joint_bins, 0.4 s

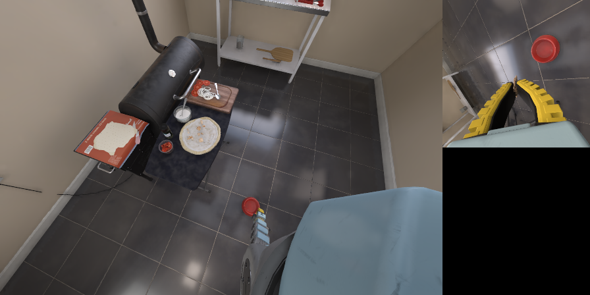R joints 81 -8 8 14 31 1 -94, -13 -177 462, -7 -55 -83, 11 83 -55, 2. Torso joints 304. Base. Camera 239 -58 1631, 13 -40 -91, -95 -31 0

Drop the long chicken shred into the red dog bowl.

129 128 128 128 121 128 134 0 99 128 128 128
